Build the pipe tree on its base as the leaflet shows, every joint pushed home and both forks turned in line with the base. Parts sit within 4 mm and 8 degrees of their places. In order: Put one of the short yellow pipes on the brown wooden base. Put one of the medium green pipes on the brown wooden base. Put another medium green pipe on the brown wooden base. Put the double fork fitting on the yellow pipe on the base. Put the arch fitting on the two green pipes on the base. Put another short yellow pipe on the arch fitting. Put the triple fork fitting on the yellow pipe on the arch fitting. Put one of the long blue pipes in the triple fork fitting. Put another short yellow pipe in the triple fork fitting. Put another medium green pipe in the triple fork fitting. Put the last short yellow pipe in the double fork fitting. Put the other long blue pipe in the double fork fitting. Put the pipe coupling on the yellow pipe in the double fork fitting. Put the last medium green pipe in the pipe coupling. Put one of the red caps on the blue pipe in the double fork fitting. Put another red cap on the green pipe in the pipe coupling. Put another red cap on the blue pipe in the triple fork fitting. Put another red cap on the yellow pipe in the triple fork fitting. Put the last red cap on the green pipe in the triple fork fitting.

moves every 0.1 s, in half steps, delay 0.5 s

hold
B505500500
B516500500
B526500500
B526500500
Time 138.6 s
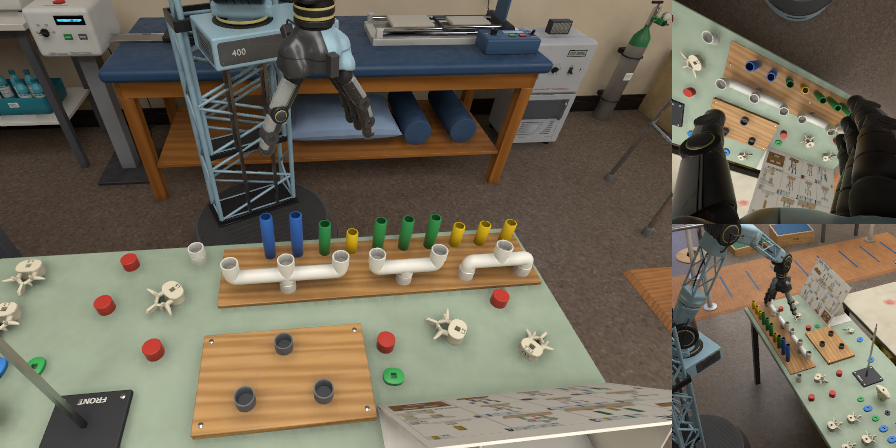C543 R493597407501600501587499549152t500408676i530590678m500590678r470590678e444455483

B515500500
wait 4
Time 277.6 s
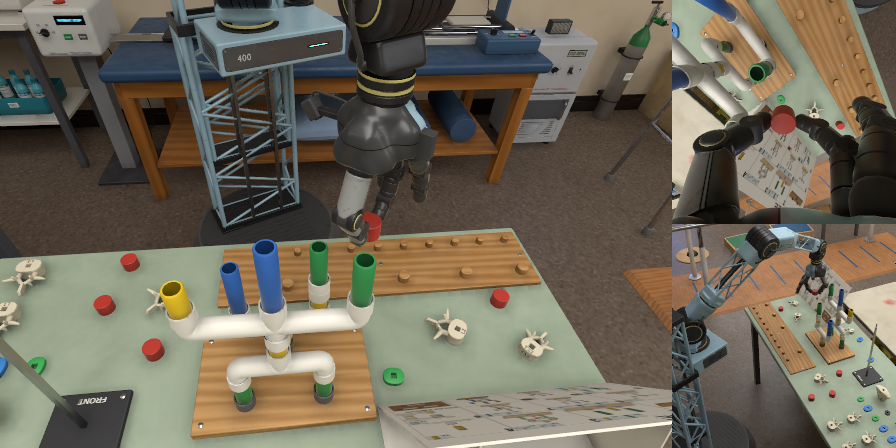C543 R513598351500600499555501583028t500472676i530596676m500524677r470596676e453481441

R415534491
R442534495
R470530499
R489518499
hold
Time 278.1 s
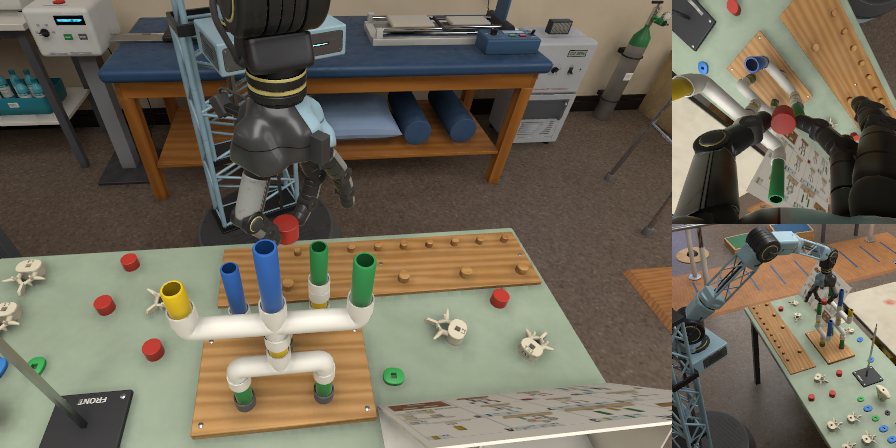C543 R483598347500600500562500578028t500472676i530595676m500524677r470595677e440479443

hold
hold
R489502499
R477506499
R475514500499500498500
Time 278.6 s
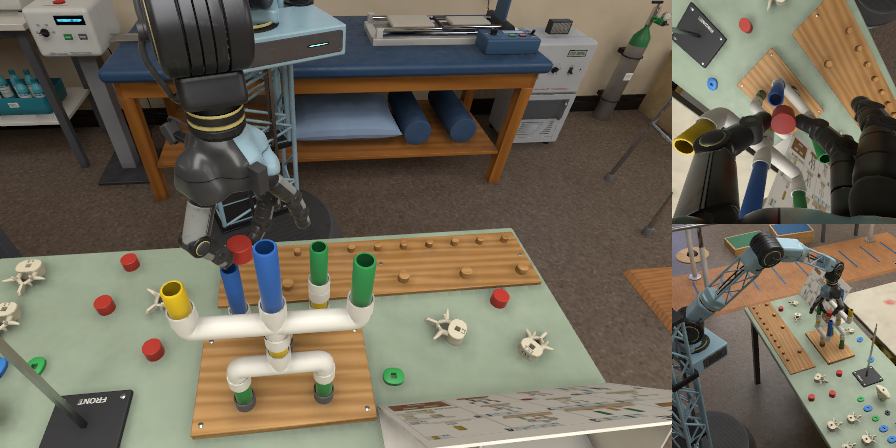C543 R469606346500600500562500578028t500472676i530595676m500524677r470594677e434481441

R481522500
R489524499
R498520501
R501518502
R500518500
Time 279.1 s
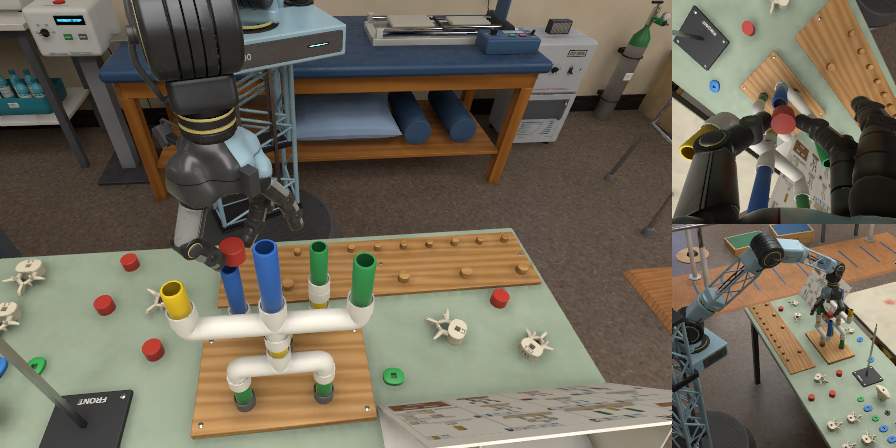C543 R466606345500600500562500578028t500472676i530595676m500524677r470594677e433481441

R500520500
R500518500
R500516500
R500514500
R500510500
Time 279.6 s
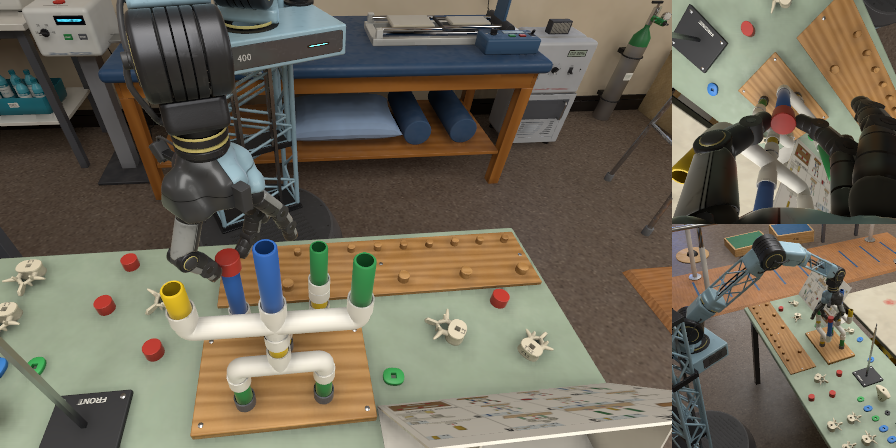C543 R464612345500600500562500578028t500472676i530595676m500524677r470594677e431483439

hold
hold
hold
hold
hold
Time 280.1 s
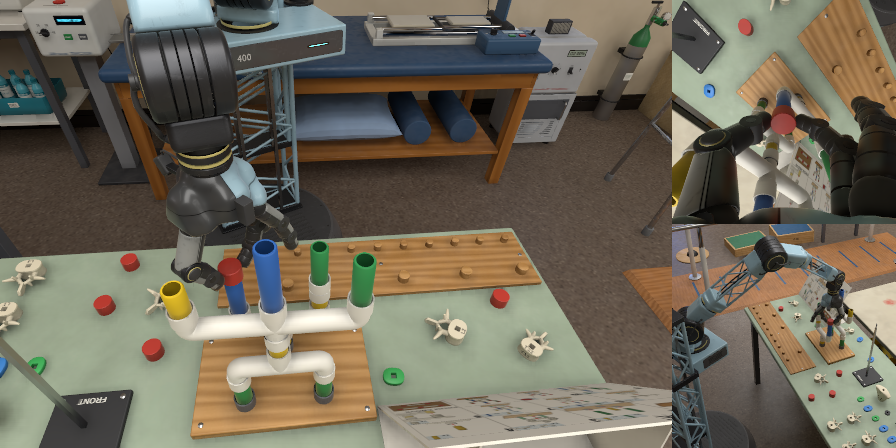C543 R464617345500600500562500578028t500472675i530595676m500524677r470594677e431485437

hold
R500498500t500507498m500490497
R500496500t500502500m500498500
Rt500499500m500501500
hold
Rt500499500
R500494500t500499500m500500499
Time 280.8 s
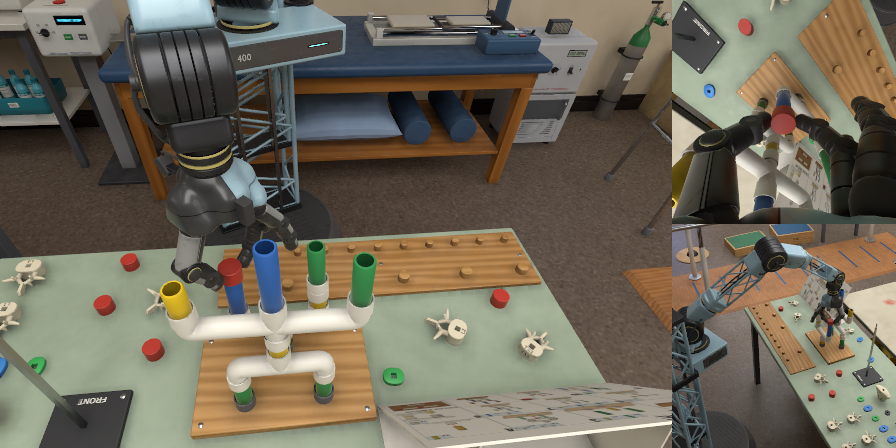C543 R464617345500600500562500578028t500472675i530595676m500524677r470594677e431485437

R500478500t500496500m500503500
R495464504500502500500t500491500i500512494m500509500r500513494
R471474522500506500500t500488500i500517491m500512500r500517491e478478524
R444498541500510500500t500492500i500521487m500510500r500517490
R426524551500516500500i500515489r500513491
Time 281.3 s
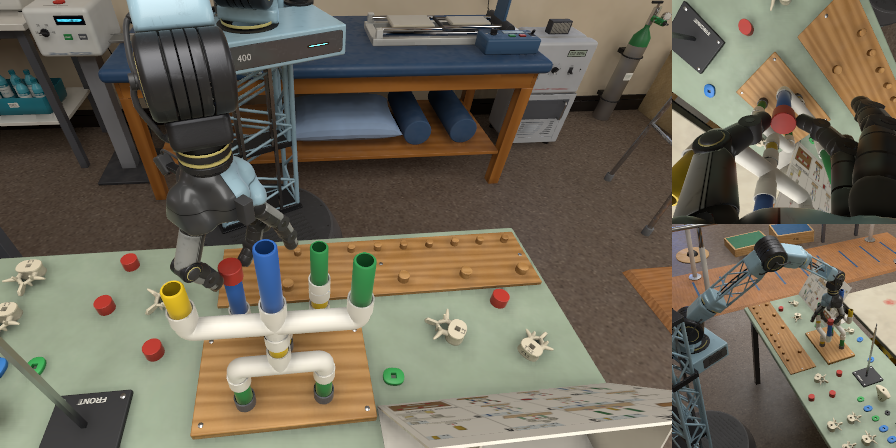C543 R464617345500600500562500578032t500471676i530595676m500526678r470594677e431485438

R423544556502520499500i500513490r500512491
R424554558502524499500i500509493r500511491
R419556557500528500500i500506495
R421556556500530500500r500505496
R423558556500530500500
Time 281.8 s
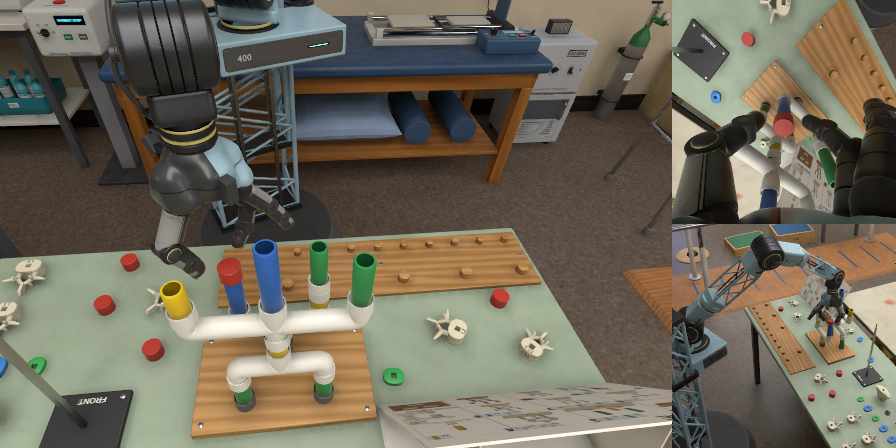C543 R458612349500600499566500575052t500461676i530610668m500536678r470609669e427480443

R423558556500530500500i500503497
R423556556500530500500
R423556556500530500500r500501499
R421558556500530500500i500505496
R423558556500528500500
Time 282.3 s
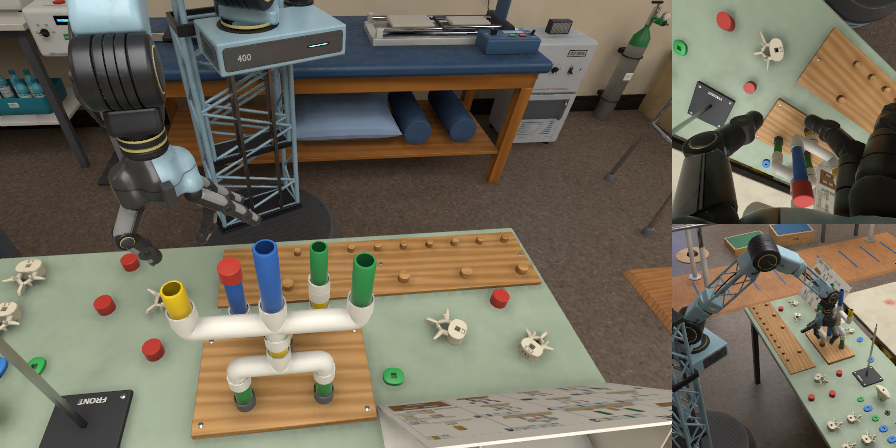C543 R436626365500600500582500558055t500460676i530623659m500538678r470624658e419477448

R423558556500526500500i500503497
R425560553500524500500r500502498
R426562553500520500500
R433560548500512500500
R442554541501506502500i500499501
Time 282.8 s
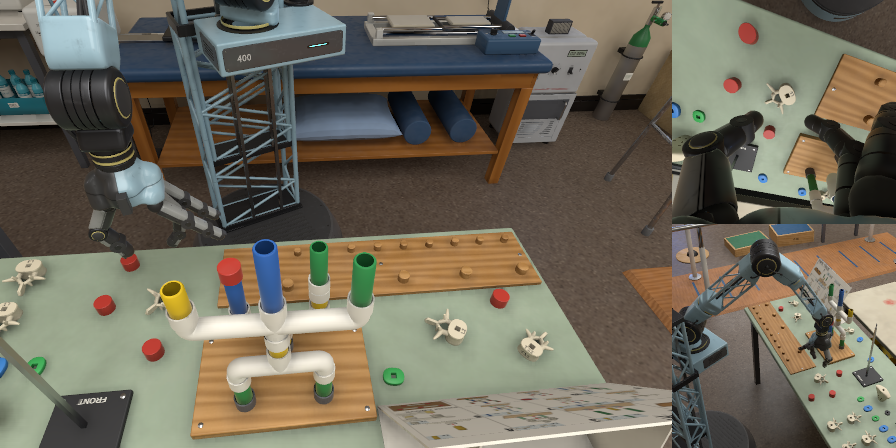C543 R415642380500600500595500532055t500460676i530622659m500538678r470623658e412479448

R460546527
R481536514500500500500
R492518507
hold
R500500500
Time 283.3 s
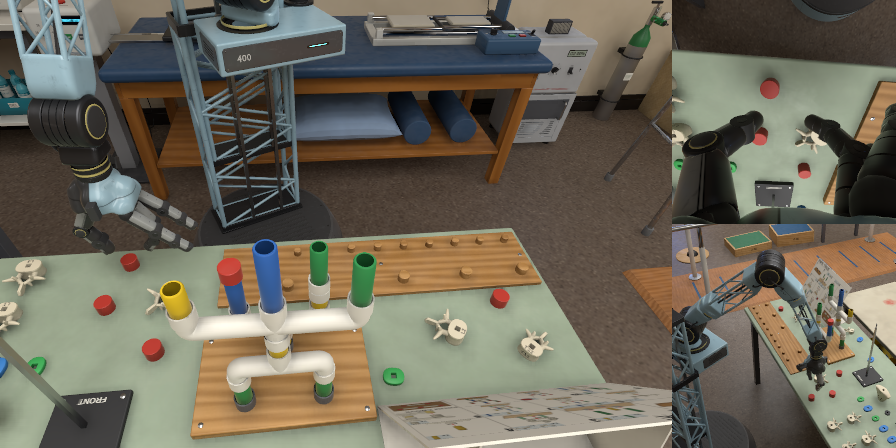C543 R395659394501600500599499512055t500460676i530625656m500538678r470623659e400486446

hold
R500502500t500502500m500499500r500502498
R503508501t500505500m500496500
R504518501
R502526499t500505500m500496500
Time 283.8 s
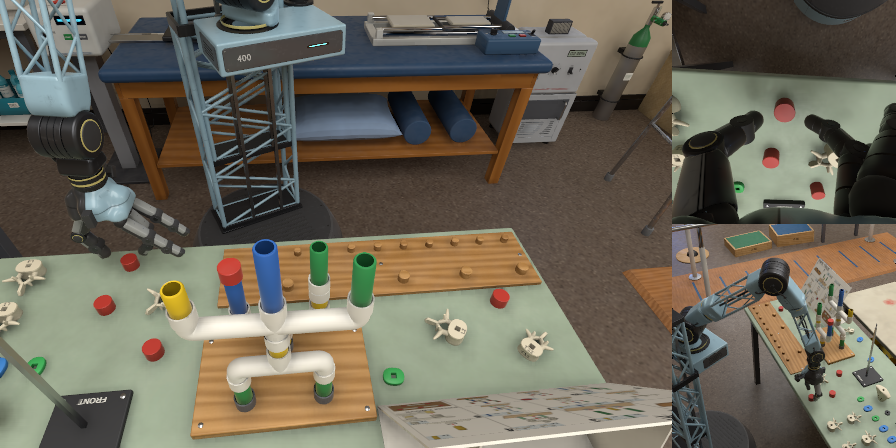C543 R389666398500600500599500511055t500460676i530624657m500538678r470623659e396491444

R500528500t500505500m500496500
R502526499t500505500m500496500
R502518499t500505500m500496500
R500508500t500505500m500496500
Rt500505500m500496500
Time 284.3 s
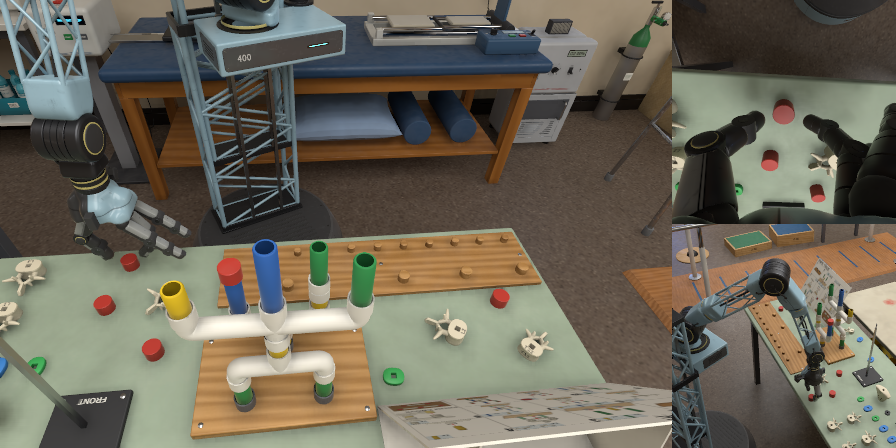C543 R389668398500600500599500511050t500463676i530624657m500536678r470622659e396492443

Rt500505500m500496500
R501500502t500505500m500496500
Rt500505500m500496500
Rt500502499
Rt500506498i500495504m500490497r500499500
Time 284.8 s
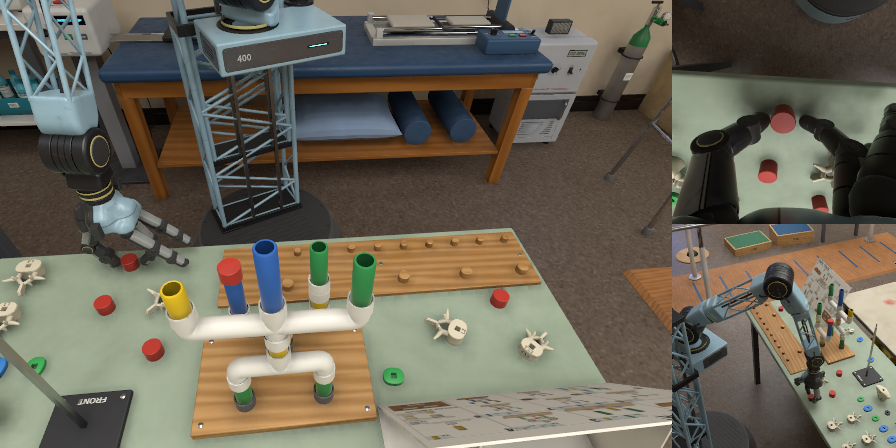C543 R390674398500600500599500511038t500469676i530624657m500530678r470622660e395497440

Rt500509496i500493506m500484494r500495504
R500496500t500510497i500493506r500492506
R500478500t500511497i500492506m500484495r500494505
R502456499i500492506r500496503
R506432498i500492506r500498501
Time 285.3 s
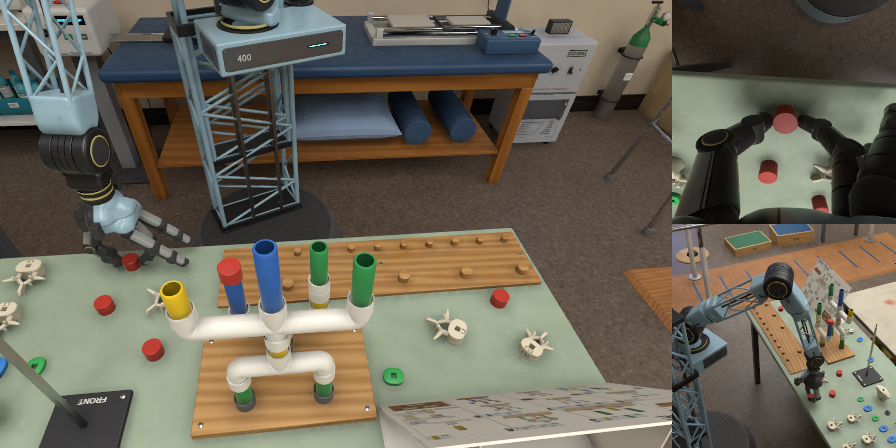C543 R390674398500600500599500511031t500474676i530624657m500528678r470622660e395496440

R511416494500502500500i500492505
R520406490i500492505r500498501e531436545
R531404484502504499500i500493504r500496503e539438542
R545408475502506499500i500493504r500494503e542446539
R554416470500506500500i500494503r500496502
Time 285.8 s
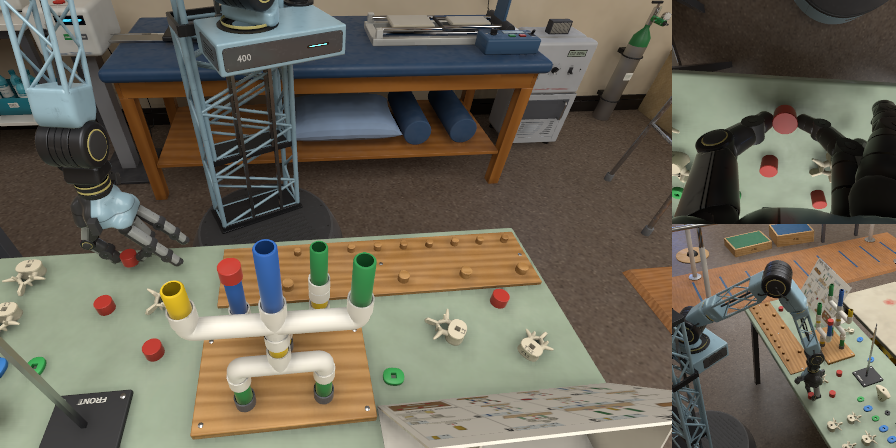C543 R390669398500600500599500511028t500475676i530614666m500526677r470610669e396493442

R563424467500506500500i500495502r500500499
R570432463502506499500i500496502r500497501
R575440459502506499500i500496502r500495502
R579448458502508499500r500493503
R583452457500508500500i500497501r500494503
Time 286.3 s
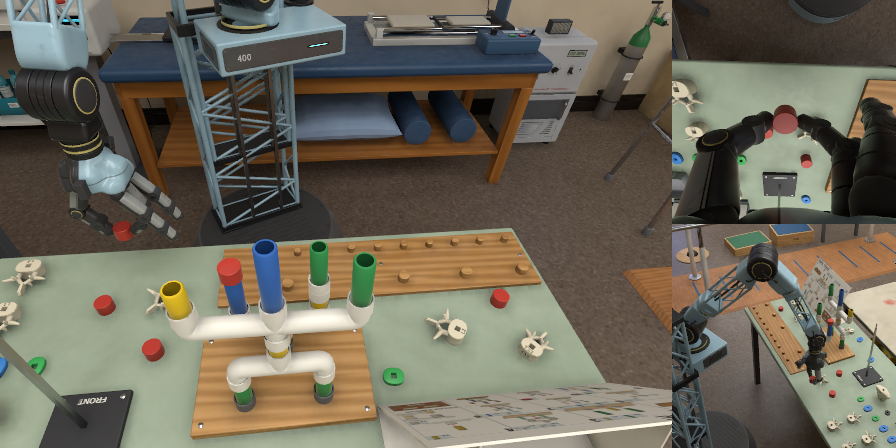C543 R397645394500600500600500508028t500475676i530603673m500526677r470606672e404476454

R585456456500506500500
R585456456500506500500
R583456457500508500500
R583456457500508500500
R584456454499508498500
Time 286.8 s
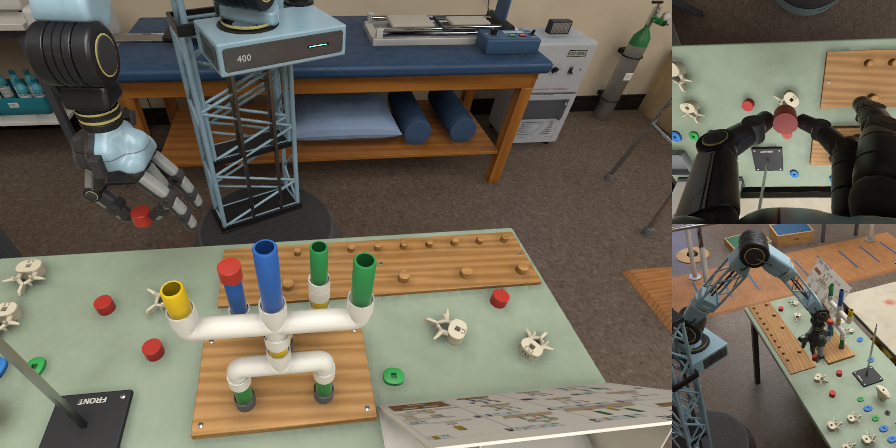C543 R416627384500600500600500502028t500475676i530596676m500526677r470599674e418468459

R584456454499506498500
R585456456500506500500
R585456456500506500500
R584456454500506500500
R584458454500506500500
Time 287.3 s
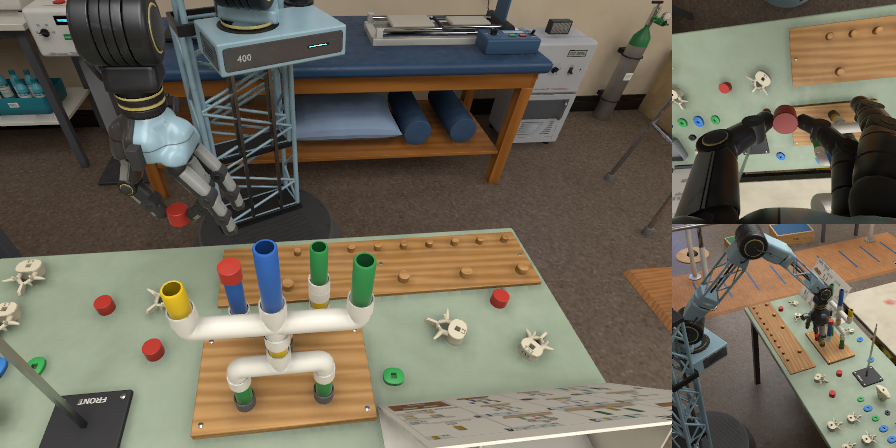C543 R439614373499600500600501495028t500475676i530594676m500526677r470595676e431467458

R587460456500506500500
R587462456499504498500
R585468456499502498500
R579482458
R570498463
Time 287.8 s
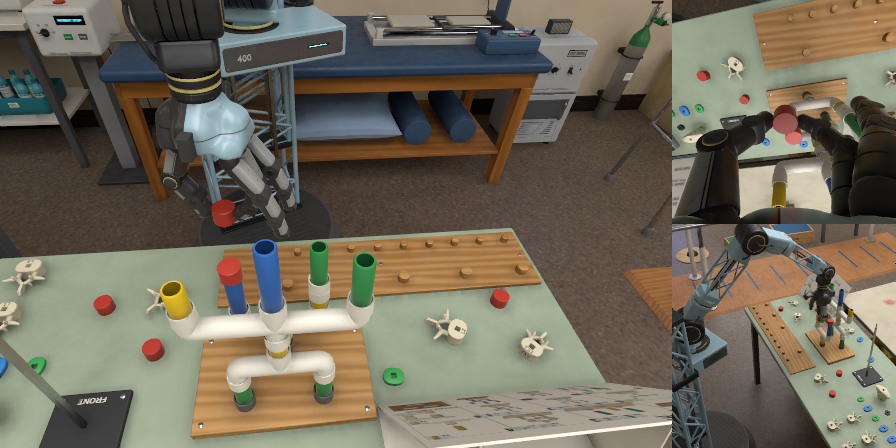C543 R462602361500600500599500489028t500475676i530594676m500526677r470595676e441468454

R547516477
R522524489
R505516496
hold
R498500501
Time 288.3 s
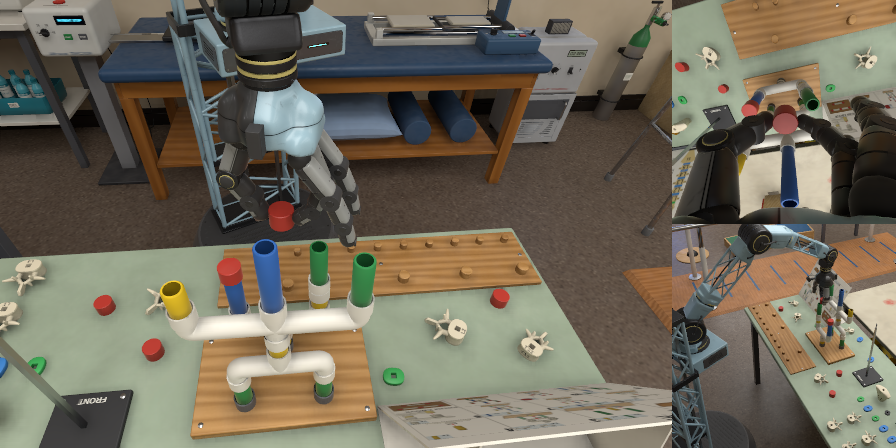C543 R485593349500600501599500485028t500475676i530594676m500526677r470595676e452474448

hold
R501502502
R509504508
R517508514499500498500
R517514515
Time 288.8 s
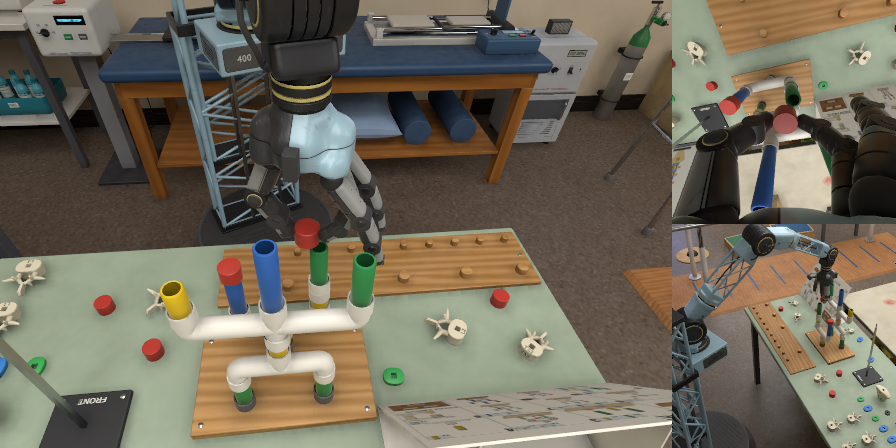C543 R492597346500600501599500485028t500475676i530594676m500526677r470595676e455479444

R512522513499500498500
R508524506
R503522503
R500518500
R500518500
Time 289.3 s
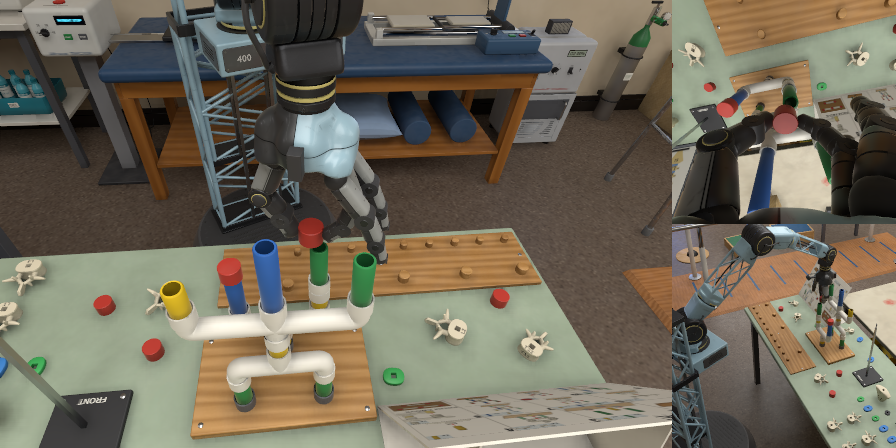C543 R494598347501600500599499485028t500475676i530594676m500526677r470595676e456478444

R500518500
R500518500
R500516500
R500514500
R500510500
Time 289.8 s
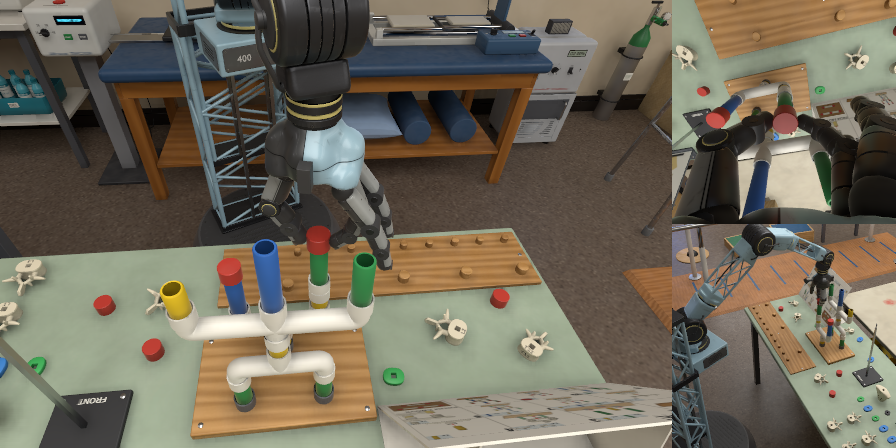C543 R496604349502600500599499485028t500475676i530594676m500526677r470595676e457479443

hold
hold
hold
hold
R500498500t500505498m500492498
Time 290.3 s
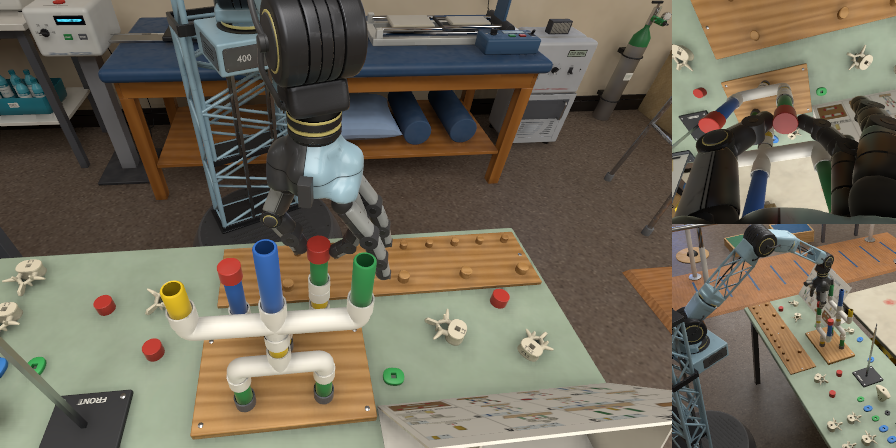C543 R496608349502600500599498485028t500475676i530594676m500526677r470595676e457481442

R500496500t500499500m500499500
Rm500501500
R500498500
Rt500499500m500501500
R500494500
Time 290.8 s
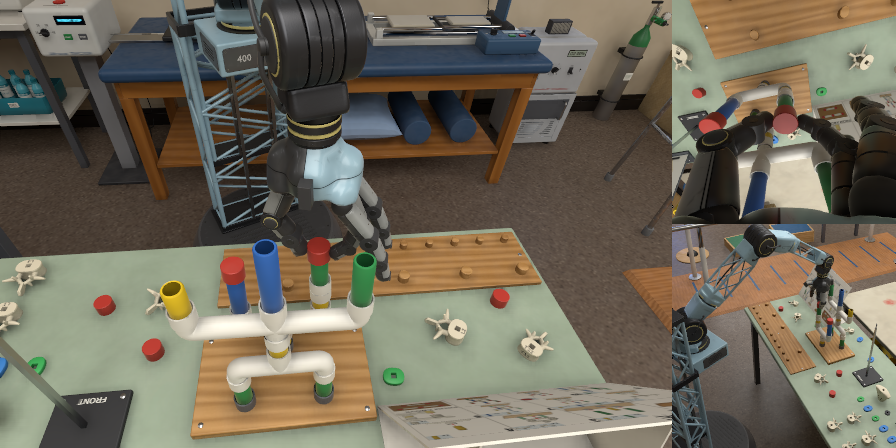C543 R496609349502600500599498485028t500475676i530594676m500526677r470595676e457481442

R500480500t500494500i500502499m500504500r500502499
R503460501t500489500i500515492m500509500r500515492
R519442507t500487500i500520489m500511500r500519489
R542440514i500522486m500508500r500522486
R570472524i500516489m500503500r500515489
R589512529i500511491r500511492
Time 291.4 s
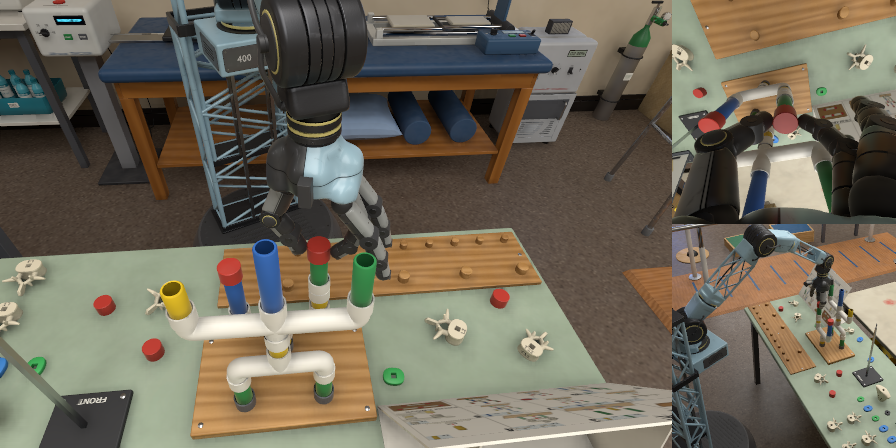C543 R496608349502600500599498485033t500473676i530594676m500529678r470595676e457481442

R595542529r500506495
R593552529i500503497
R589556529498500501500r500502498
R587556529i500502499
R587558529
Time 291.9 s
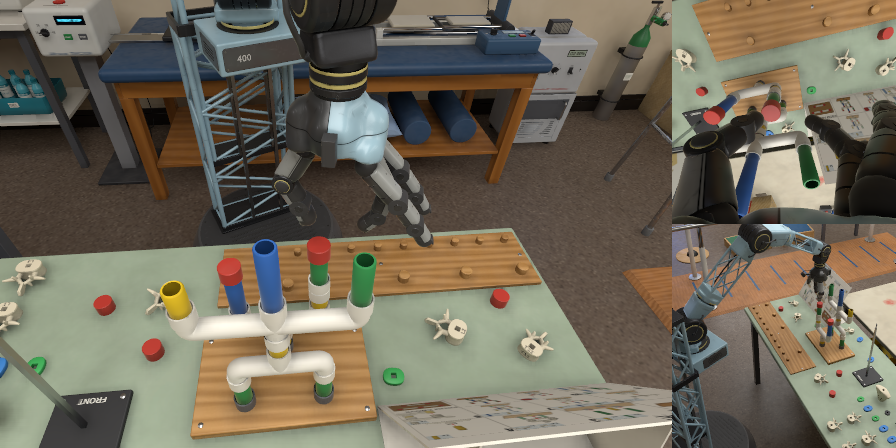C543 R504596352502600500599498485056t500460676i530618663m500539678r470618663e460476447

R586558527
R586560527
R586558527
R586558527500500500500
R586560527
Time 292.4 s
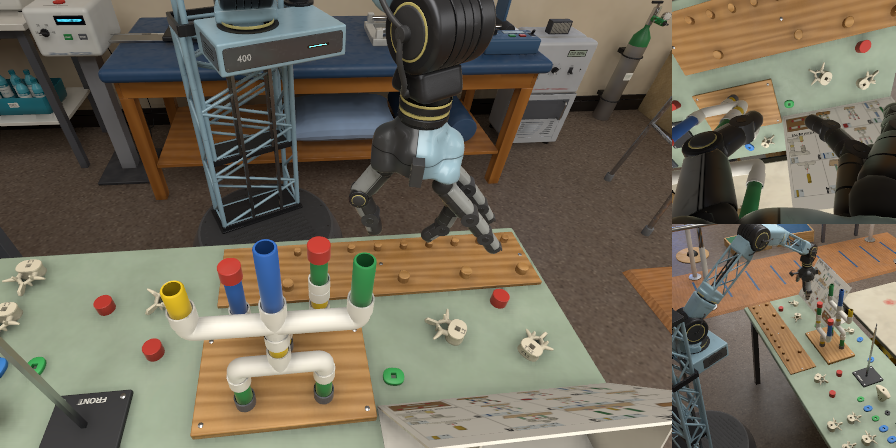C543 R529610360501600500599499485057t500459676i530624657m500539678r470624657e474483445

R588560527
R587560529
R584562528
R581568525
R575574525
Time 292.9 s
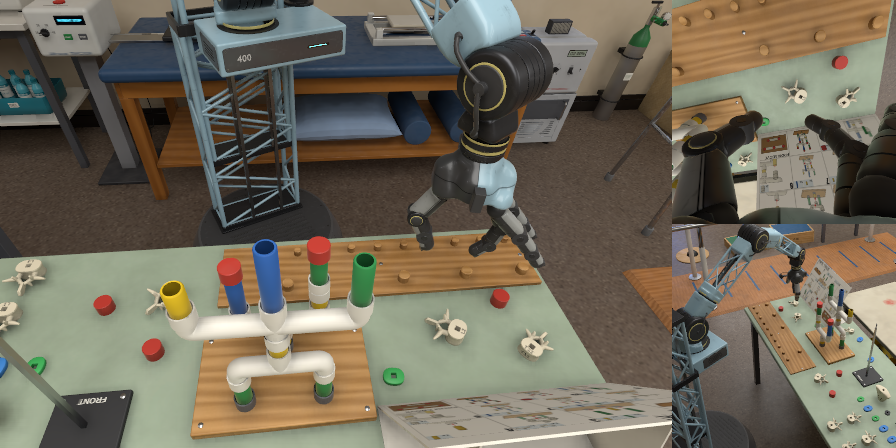C543 R553626367500600500599500485057t500459676i530625657m500539678r470625657e490494442

R568576523
R555576516
R540574513
R521560506
R508542504
